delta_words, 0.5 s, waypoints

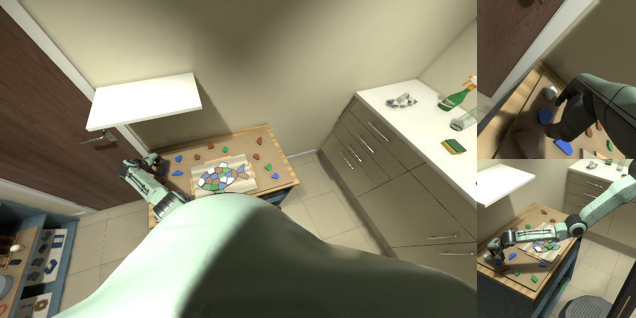R -487 862 465, 21 98 4, -18 0 98, 29, tips 20 23 149, 20 90 150, 8 52 89, -14 49 79. Base. Camera 936, 0 85 53, 100 0 0

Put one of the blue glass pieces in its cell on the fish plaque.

R right 1 down 15 away 1 tipaway 0 open 1t500498500i500501500m500500500r500500500 B500500500
